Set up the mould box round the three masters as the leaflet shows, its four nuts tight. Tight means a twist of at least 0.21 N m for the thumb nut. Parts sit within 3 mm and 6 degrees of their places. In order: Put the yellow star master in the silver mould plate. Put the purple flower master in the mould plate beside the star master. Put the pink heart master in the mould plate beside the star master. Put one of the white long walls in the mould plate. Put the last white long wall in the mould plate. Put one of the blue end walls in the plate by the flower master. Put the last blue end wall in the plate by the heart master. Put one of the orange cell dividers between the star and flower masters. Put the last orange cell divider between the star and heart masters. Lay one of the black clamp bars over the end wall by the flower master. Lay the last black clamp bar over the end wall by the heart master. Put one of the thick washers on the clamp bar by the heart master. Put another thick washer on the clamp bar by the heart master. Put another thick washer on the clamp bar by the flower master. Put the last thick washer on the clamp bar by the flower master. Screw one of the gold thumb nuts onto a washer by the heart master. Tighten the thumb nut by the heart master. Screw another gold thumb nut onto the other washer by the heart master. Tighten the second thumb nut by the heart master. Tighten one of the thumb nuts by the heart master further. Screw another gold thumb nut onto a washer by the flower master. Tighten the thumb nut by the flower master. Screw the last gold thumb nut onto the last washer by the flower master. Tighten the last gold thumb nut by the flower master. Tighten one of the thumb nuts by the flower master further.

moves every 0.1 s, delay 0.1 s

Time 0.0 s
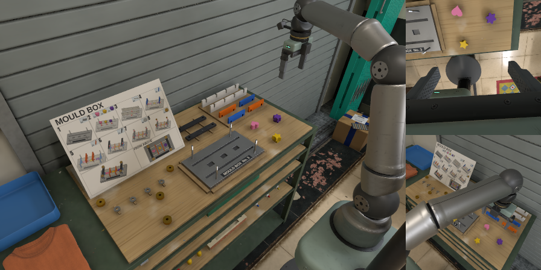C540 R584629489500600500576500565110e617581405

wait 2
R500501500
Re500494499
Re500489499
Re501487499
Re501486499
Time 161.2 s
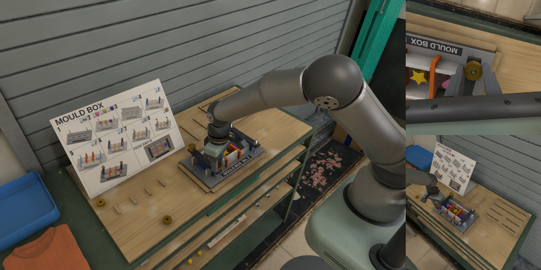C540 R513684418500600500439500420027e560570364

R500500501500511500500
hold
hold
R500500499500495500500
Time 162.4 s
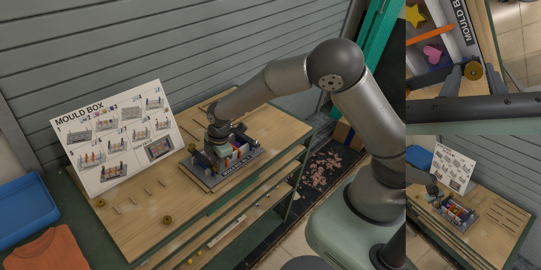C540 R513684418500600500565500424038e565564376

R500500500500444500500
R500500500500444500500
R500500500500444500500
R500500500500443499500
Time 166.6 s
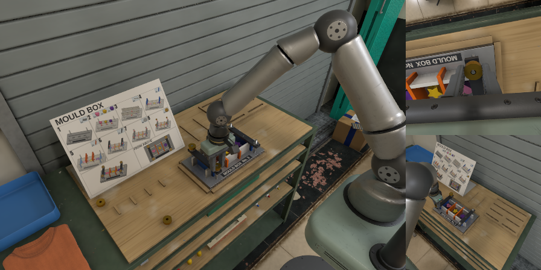C540 R513684418500600500409500459027e581565419

R500500500500555500500
R500500500500555500500
R500500500500555500500
R500500500500554500500
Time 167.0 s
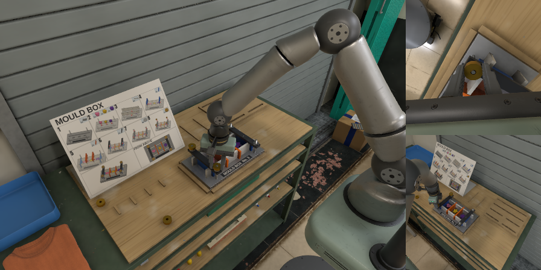C540 R513684418500600500405500531027e579563413

R500500500500554500500
R500500500500554499500
R500500500500554499500
R500500500500555500500
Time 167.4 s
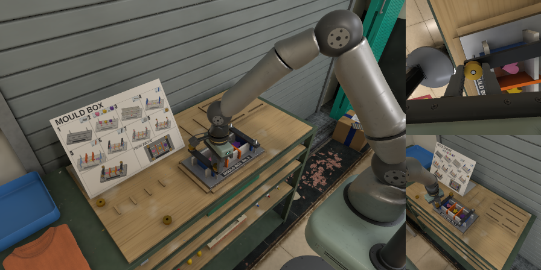C540 R513684418500600500468500595027e575561404

R500500500500555500500
R500500500500555500500
R500500500500554500500
R500500500500554500500
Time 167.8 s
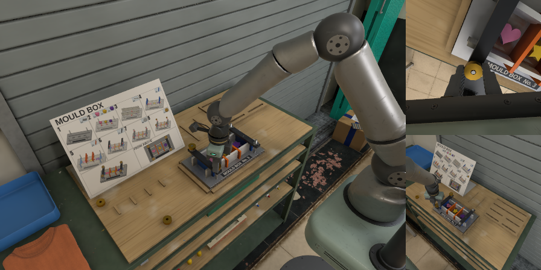C540 R513684418500600500549500587027e573561396

R500500501500555500500e492502480
R500500501500555500500
R500500501500554500500
R500500501500554500500
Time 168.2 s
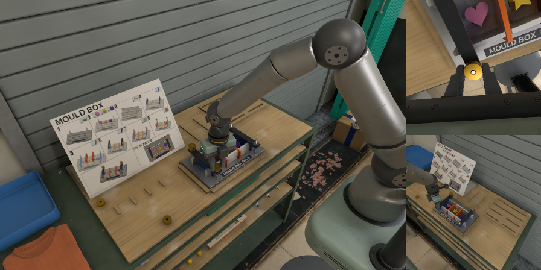C540 R513684418500600500595500531027e570561390

R500500501500555500500
R500500501500555500500
R500500501501554499500
R500500501500554499500
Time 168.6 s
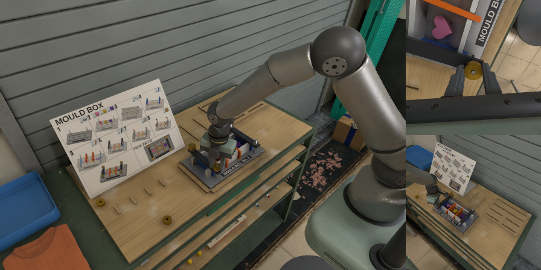C540 R513684418499600500587500450027e568563383

R500500501500555500500
R500500501500555500500
R500500501500552500500
R500500501500538500500
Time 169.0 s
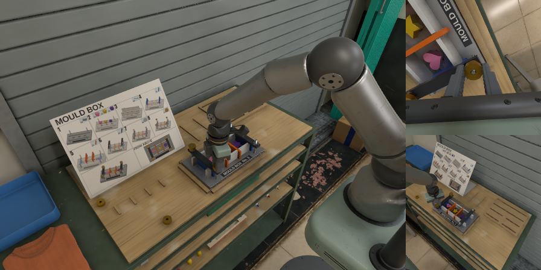C540 R513684418500600500521500402027e564565375

R500500500500523499500
R500500500500511499500
hold
hold
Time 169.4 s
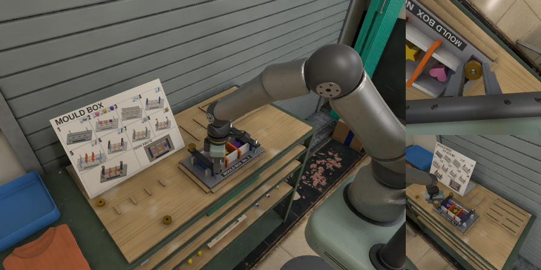C540 R513684418500600500492500400027e563567371

R500500500500520500500
R500500500501537500500
R500500500501527500500
R501500500500510500490
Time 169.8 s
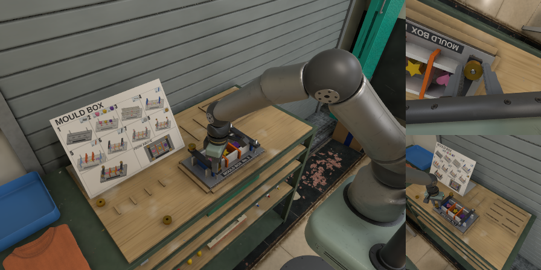C540 R513684418500600500461500408029e562568368

R501500500500502500490
R501500500500501500490
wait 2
R500500500500501500510
R500500500500501500509
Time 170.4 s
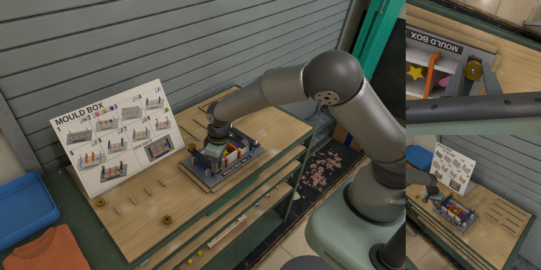C540 R513684418500600500458500409033e561568367

R500500500
hold
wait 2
R500497500500475500500
R500493500500451500500
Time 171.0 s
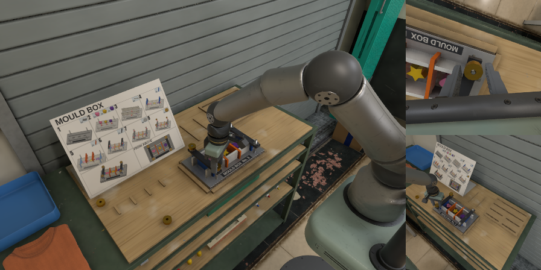C540 R513684418500600500457500410038e561568367

R500489501500443500500
R499488501500442500500
R497491503500442500500
R496495505500443499500
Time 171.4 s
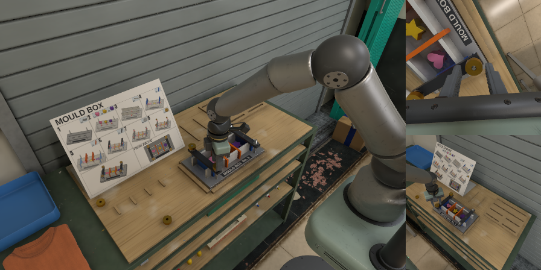C540 R513680419500600500536501407038e567563375

R493498508500443499500
R491499510499442500500
R489500513499442500500
R487501514500443500500
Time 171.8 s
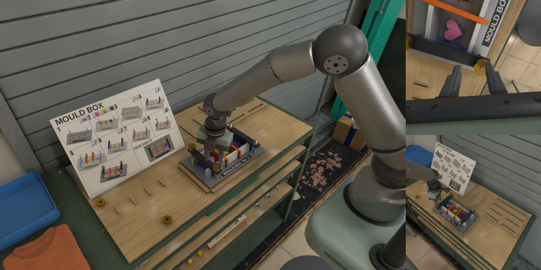C540 R509679423500600500598500480038e568562387

R486501515500443500500e496507521
R486500517500443500500
R485500517500443500500
R485500517500442500500
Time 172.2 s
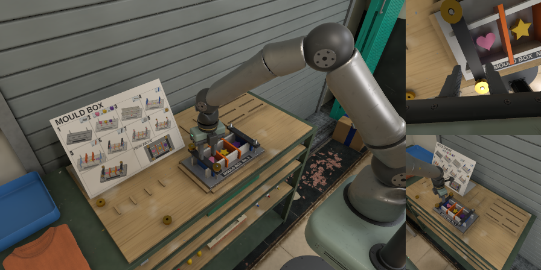C540 R503679430500600500578500563038e567566398

R485500517500442500500
R486500517500443500500
R486500516500443501500
R487500515499442501500
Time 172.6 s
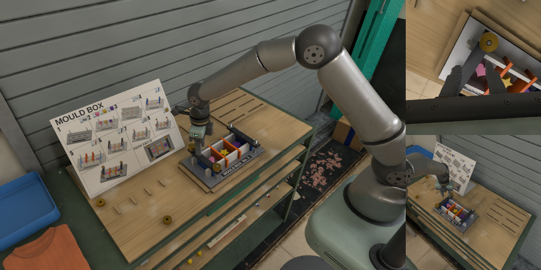C540 R497679436500600500512500599038e566570407

R489500513500442500500
R490500511500443500500
R492500508500443501500
R495501507500442501500
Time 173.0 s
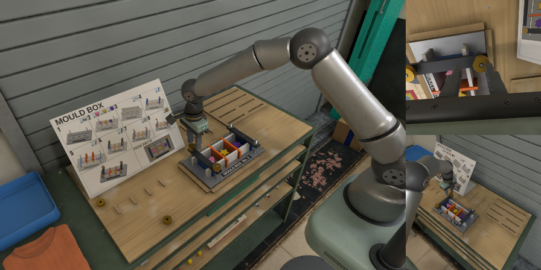C540 R492679443500600499423500564038e567576420

R497503503501442500500
R498506501501443500500
R500509500500443501500
R501511500500445500500
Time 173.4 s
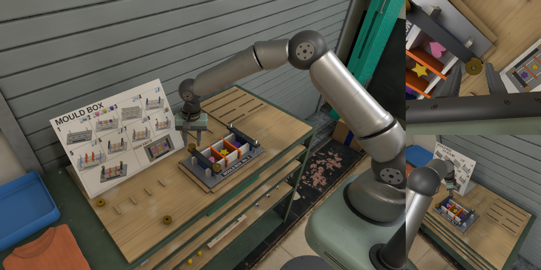C540 R490680444500600500402500482038e569581427

R500509500500459500500
R499506500500476500500
R500503500500489500500
R500502500500497500485
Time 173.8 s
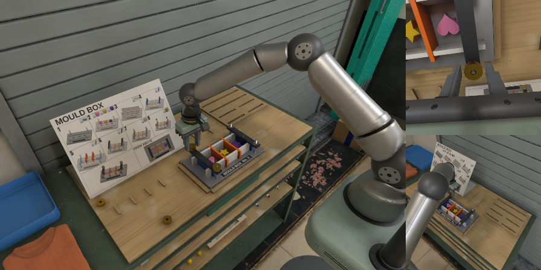C540 R490684444500600500425500434038e570584431

hold
R500500500
hold
R500500500500501500493
R500500500500501500504
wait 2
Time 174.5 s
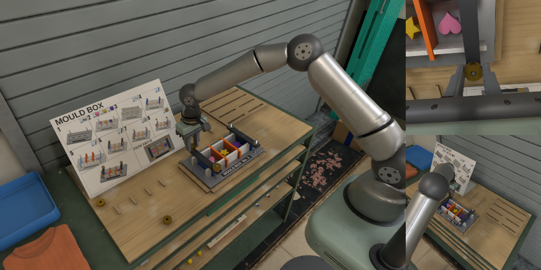C540 R490684444500600500425500434027e570584431

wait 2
R500500500500523500500
R500500500500546500500
R500500500500553500500
R500500500500554500500e492493482
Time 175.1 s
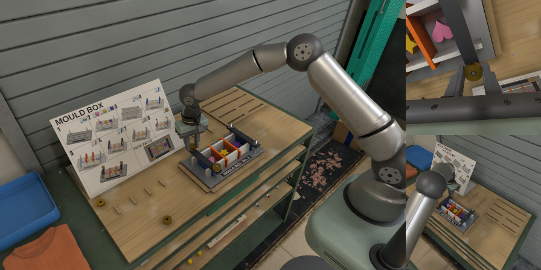C540 R490684444500600500407500463027e568582428

R501500500500555500500
R501500500500554500500
R501500500500554500500
R501500500500555499500
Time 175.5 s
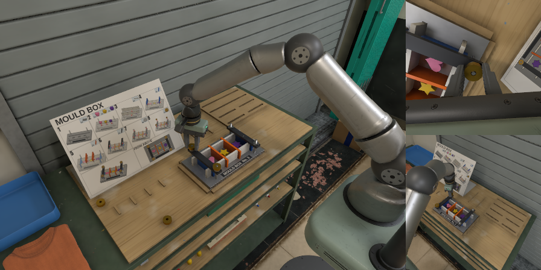C540 R490684444499600500410499543027e565580421

R501500500500555499500
R502500500500554499500
R502500500499554499500
R502500499499555499500
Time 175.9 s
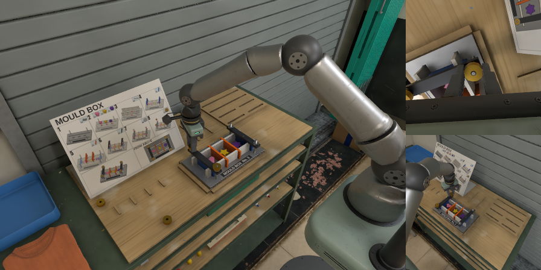C540 R490684444499600500470500595027e562579415

R502500499500555499500
R502500499500555499500
R502500499499555499500
R502500499499555499500
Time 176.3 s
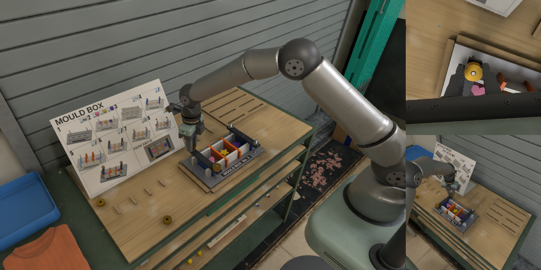C540 R490684444499600500559500581027e558579407

R501500499499555500500
R501500498500555500500
R501500498500555499500
R501500498499555499500
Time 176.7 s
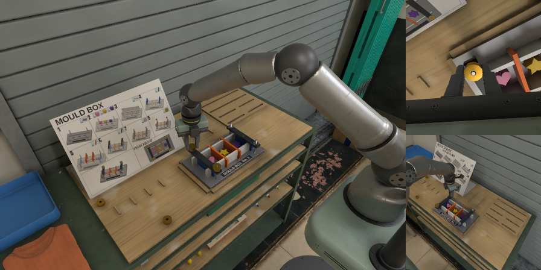C540 R490684444499600500598501522027e556579402

R501500500499555500490
R501500501500555500490e491506482
R501500500500555500490
R501501499500552500500
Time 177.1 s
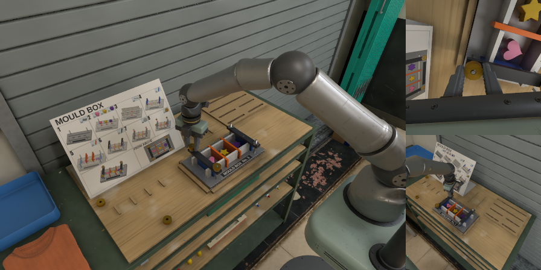C540 R490684444499600499582500443027e552581395

R501500499500539499500
R501500499500524499500
R501500499500512500504
hold
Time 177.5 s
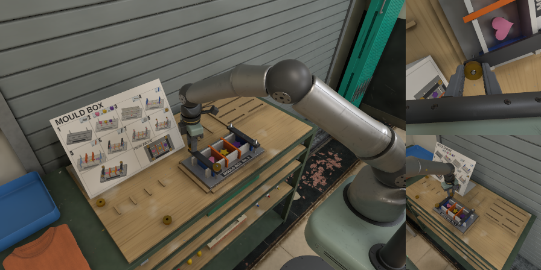C540 R490684444500600500538500407027e550583390

hold
hold
hold
R501501499500520499500
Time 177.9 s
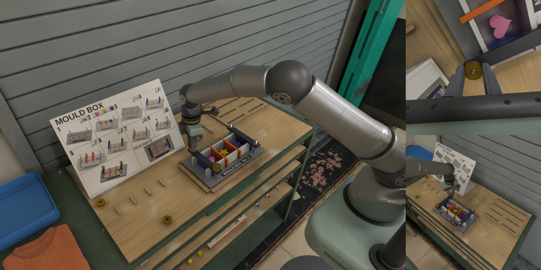C540 R490684444499600500534500406027e550583390

R501501499499536499500
R500501499499526500490
R500500499500510500490
R501500499500502500490
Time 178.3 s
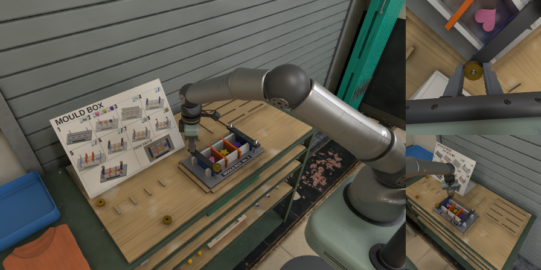C540 R490684444499600500500500400029e548585388

hold
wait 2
R500500499500500500510
R500500499500500500509
hold
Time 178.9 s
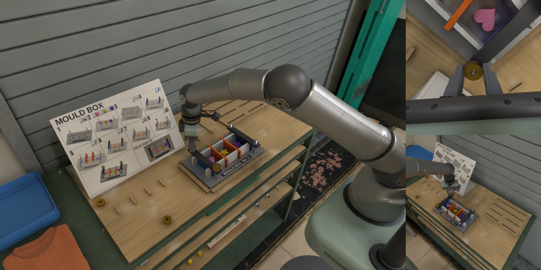C540 R490684444499600500499500400034e548585387

hold
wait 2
R501492500
R500484499500498500500
R497483491500491500500
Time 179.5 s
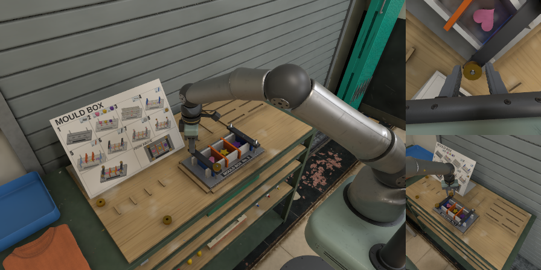C540 R490683444499600500500500400038e549584387

R494488480500482500503
R491495468500469500500
R490502460500457500500
R489507458500451499500
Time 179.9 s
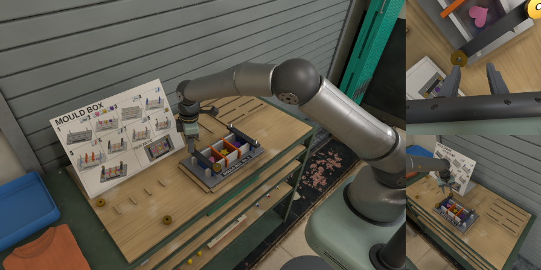C540 R488678433499600499536500407041e552579383

R488508459500449500500
R489509461500449500500
R490510462500449500500
R490511463500448500500
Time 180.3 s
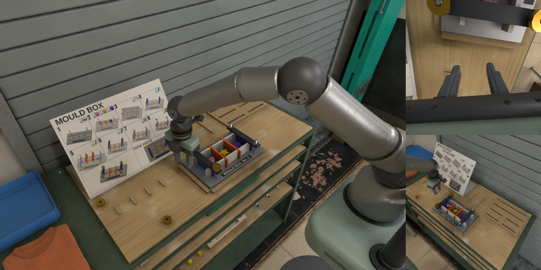C540 R483681418500600500587500451041e553578381

R490511464500448500500
R489512463500449500500
R489513462500449500500
R489514461500449500500
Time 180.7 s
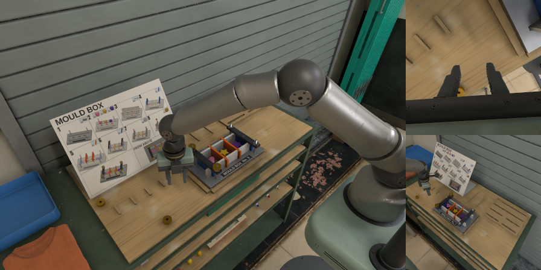C540 R478687399500600500593500537041e551580380

R489515461499451500500e492511494
R490516463499457500500
R492516468500465500500
R494513478500477500500
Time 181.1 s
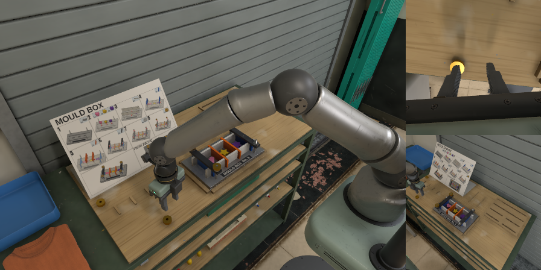C540 R474693384500600500553500585041e548584378

R496511487500488500500
R498505494
R500502498500499500500
hold
